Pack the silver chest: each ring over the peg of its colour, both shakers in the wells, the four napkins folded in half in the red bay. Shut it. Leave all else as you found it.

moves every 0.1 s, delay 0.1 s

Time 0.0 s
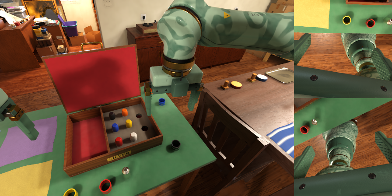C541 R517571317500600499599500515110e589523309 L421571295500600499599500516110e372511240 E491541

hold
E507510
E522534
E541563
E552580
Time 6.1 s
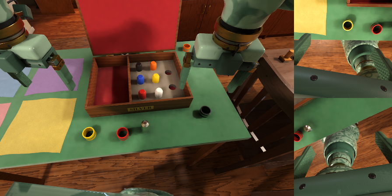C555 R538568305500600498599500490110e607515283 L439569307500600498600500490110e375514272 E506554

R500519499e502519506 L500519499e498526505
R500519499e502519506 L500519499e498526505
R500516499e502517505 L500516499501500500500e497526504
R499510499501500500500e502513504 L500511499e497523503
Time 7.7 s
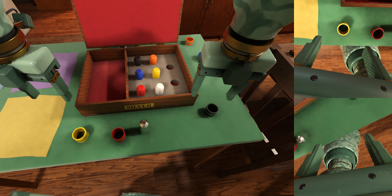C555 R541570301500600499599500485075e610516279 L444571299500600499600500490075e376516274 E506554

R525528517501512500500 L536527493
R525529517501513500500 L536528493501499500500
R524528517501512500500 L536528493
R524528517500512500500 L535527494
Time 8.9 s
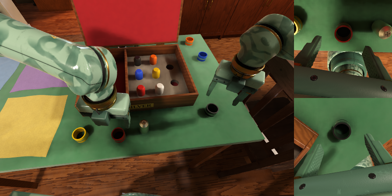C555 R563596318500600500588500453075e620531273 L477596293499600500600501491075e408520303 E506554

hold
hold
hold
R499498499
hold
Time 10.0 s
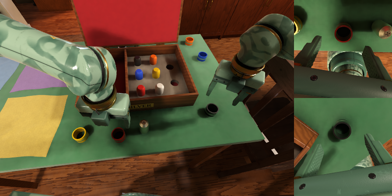C555 R563596318500600500588500453075e620531273 L477597293500600500600500491075e408520303 E506554

R498524500 L501524497
R498529500 L501529497
R499531499 L501530498
R500528499 L500528498
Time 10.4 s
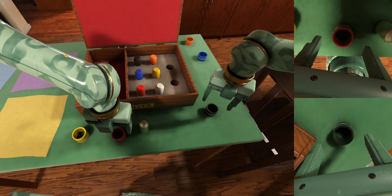C555 R562606318500600500588500453075e619536274 L477606292500600500600500491075e410527305 E506554

R500522499 L500522499
R500514499 L500514500
R500506499 L500506500
L500502499
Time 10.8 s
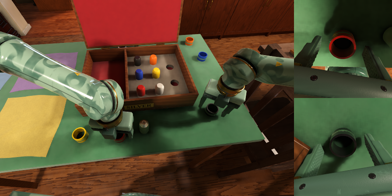C555 R562616317500600500588500453075e618541275 L478616292500600500600500491075e411534306 E506554

hold
hold
R500500500500500500495 L500499500500500500495
hold
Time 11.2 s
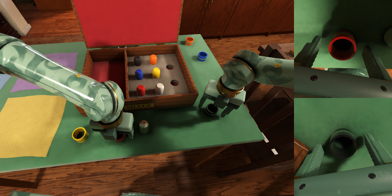C555 R562616317500600500588500453075e618541275 L478617292500600500600500491075e411535307 E506554

R500499500500500500495 L500499499500500500495
R500499499
R500499499500500500495 L500500499500500500495
hold
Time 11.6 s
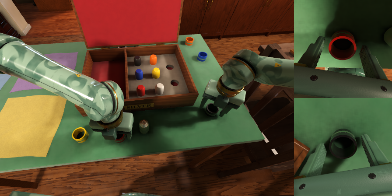C555 R562616318500600500588500453065e618541275 L478616292500600500600500491065e411535307 E506554

R500500500500500500495 L499500500500500500495
hold
R500500500500500500495 L500499500501500500495
hold
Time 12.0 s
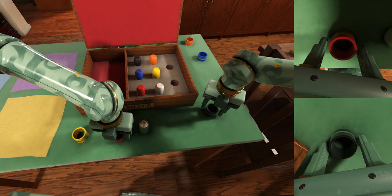C555 R562617318500600500588500453055e618541275 L477617292500600500600500491055e411535306 E506554

R500499499500500500495 L500499499500500500495
hold
R500499499500500500495 L500500499500500500495
hold
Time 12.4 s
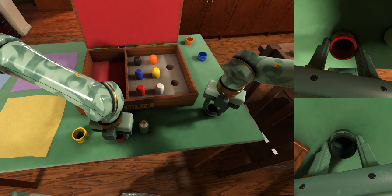C555 R562616317500600500588500453045e618541275 L477616292500600500600500491045e411535307 E506554

hold
R499500500 L500500500500500500505
R499500500500500500505
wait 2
R500497500 L500494500
R500493500 L500486500
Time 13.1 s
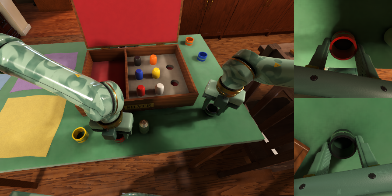C555 R562616318500600500588500453044e618541275 L478616292500600500600500491044e411535307 E506554

R500489499 L500478499
R500486499 L500472500
R501483500 L501464502
R500480500 L502459505e495474494
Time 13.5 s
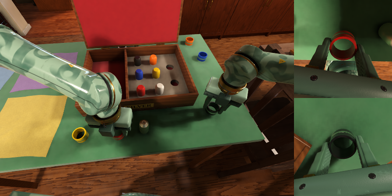C555 R562612317500600500588500453044e618539275 L477608292500600500600500491044e410528306 E506554

R500479500 L506461514e498476494
R500479500 L509468523
R501479501 L513479532
R501480501 L515490538
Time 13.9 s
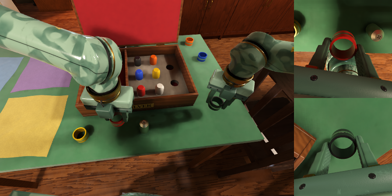C555 R563604318500600500588500453044e619535275 L480593298500600500600500491044e410518304 E506554

R501479503 L517496541
R501480503 L517499541
R501480504 L517501540
R501480505 L516502540
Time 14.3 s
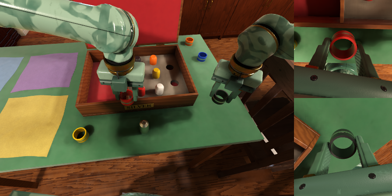C555 R563596319500600500588500453044e619531274 L487590315500600499600500491044e417518306 E506554

R501483505 L515503535
R500485504 L512503529
R500489503 L509503521
R500492502 L506502515
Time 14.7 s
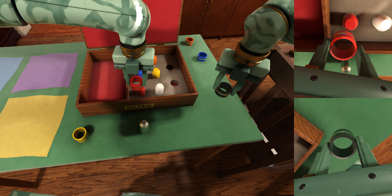C555 R563589321500600499588500453044e618527274 L494591330500600499600500491044e425522309 E506554

R500496501 L503501507
L501500502
hold
hold
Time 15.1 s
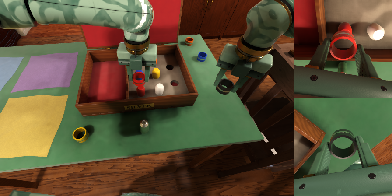C555 R563587322500600500588500453044e618526274 L496592334500600500600500491044e428523310 E506554

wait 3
R501500499
hold
R500499499
hold
hold
L500501499
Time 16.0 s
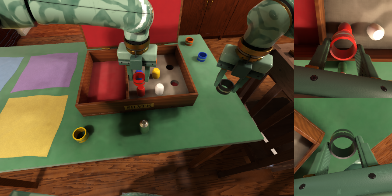C555 R564587322500600500588500453044e618526274 L496592334500600500600500491044e428523310 E506554

L501504500
L501507500
L501509500
L501511500
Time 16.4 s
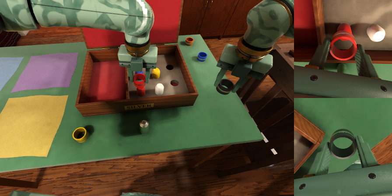C555 R564587322500600500588500453044e618526274 L496594334500600500600500491044e428524310 E506554

L501514500
L501515500
L500515499
L499515499
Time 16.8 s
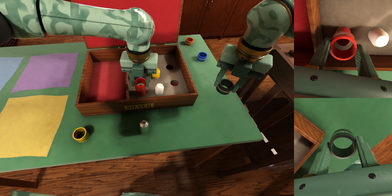C555 R564587322500600500588500453044e618526274 L496600335500600500600500491044e429528311 E506554

L500514500
L500512500
L500510499
L500508499
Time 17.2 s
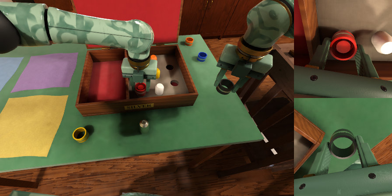C555 R564587322500600500588500453044e618526274 L496607335500600500600500491044e429532311 E506554

L500505499
L500502500
hold
hold
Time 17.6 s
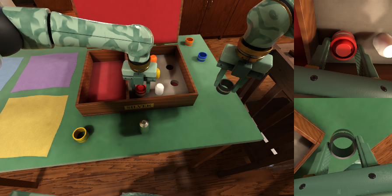C555 R564587322500600500588500453044e618526274 L496609335500600500600500491044e430534311 E506554

hold
hold
L499499499
hold
L500499499
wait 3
L500501500
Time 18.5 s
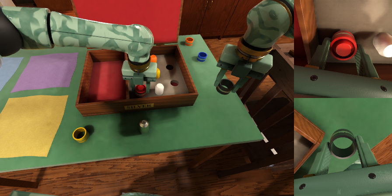C555 R564587322500600500588500453044e618526274 L496609335500600500600500491044e430533311 E506554

L500503500500500501510
hold
L499500499500500500500
hold
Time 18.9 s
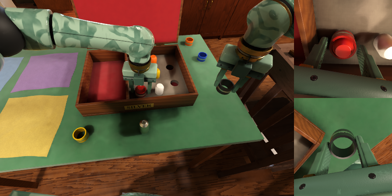C555 R564587322500600500588500453044e618526274 L496609335499600500600501491054e430534312 E506554

hold
hold
L501493499
L500486499
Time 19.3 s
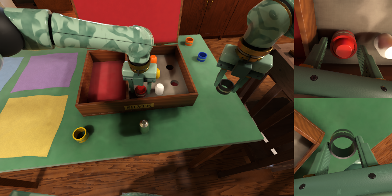C555 R564587322500600500588500453044e618526274 L496609335500600500600500491054e430534311 E506554

L500478499
L498473498
L491469492
L483469485
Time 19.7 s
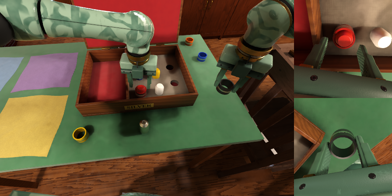C555 R564587322500600500588500453044e618526274 L495599334500600500600500491054e429529311 E506554

L473478479
L467488475500500500518
L464496473
L464499473499500500500
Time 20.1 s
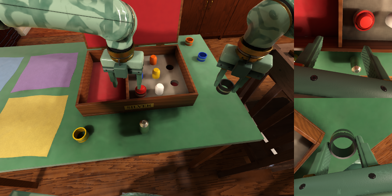C555 R564587322500600500588500453044e618526274 L484591325500600501600500491072e416521307 E506554

L464500473
L463502473
L463504473
L464505473e463509476
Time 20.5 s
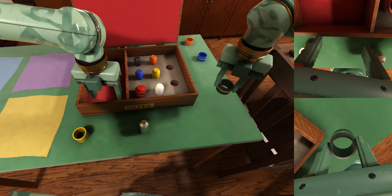C555 R564587322500600500588500453044e618526274 L468592314500600501600500491072e400521299 E506554

L465507473
L466510472
L468515472
L472522472
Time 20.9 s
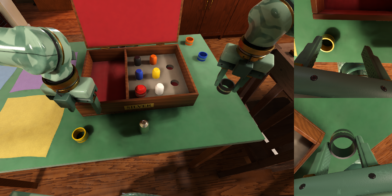C555 R564586321500600500588500453044e618526274 L453594302500600501600500491072e385524287 E506554

L480529475
L487533479
L494532486
L498529492
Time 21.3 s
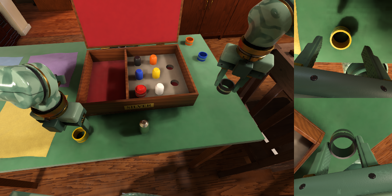C555 R564586321500600500588500453044e618526274 L445607293500600500600500491072e376533278 E506554

L500523497
L500516499
L500507500
hold
